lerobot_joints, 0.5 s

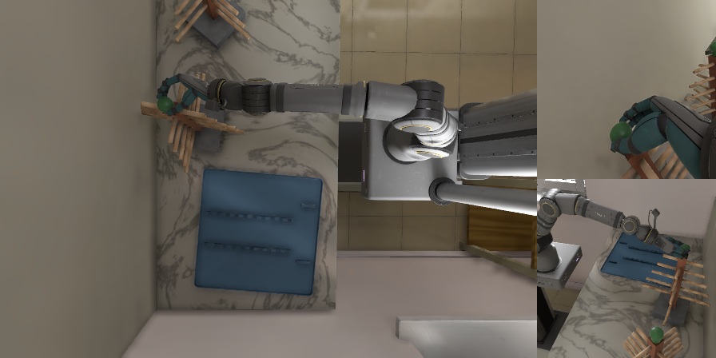R joints 14 29 10 75 -29 9 108, 725 -52 392, 79 49 -37, 48 -87 -13, 27, tips 10 20 106, 20 59 105, 3 60 104. Torso joints 570. Base. Camera 515 92 1106, -3 3 -100, -100 -1 3
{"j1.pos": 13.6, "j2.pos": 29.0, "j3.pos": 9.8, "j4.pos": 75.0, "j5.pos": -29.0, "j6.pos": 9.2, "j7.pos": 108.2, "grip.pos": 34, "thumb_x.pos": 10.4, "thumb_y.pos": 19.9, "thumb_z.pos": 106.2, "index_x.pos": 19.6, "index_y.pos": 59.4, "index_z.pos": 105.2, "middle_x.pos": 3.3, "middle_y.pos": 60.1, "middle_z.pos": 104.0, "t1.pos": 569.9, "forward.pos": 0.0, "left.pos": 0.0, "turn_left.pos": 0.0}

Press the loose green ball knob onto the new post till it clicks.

{"j1.pos": 7.2, "j2.pos": 27.6, "j3.pos": 0.8, "j4.pos": 79.7, "j5.pos": -30.7, "j6.pos": 3.4, "j7.pos": 112.9, "grip.pos": 15, "thumb_x.pos": 11.5, "thumb_y.pos": 38.1, "thumb_z.pos": 102.1, "index_x.pos": 18.5, "index_y.pos": 51.7, "index_z.pos": 103.4, "middle_x.pos": 3.8, "middle_y.pos": 51.8, "middle_z.pos": 101.4, "t1.pos": 569.9, "forward.pos": 0.0, "left.pos": 0.2, "turn_left.pos": 0.0}
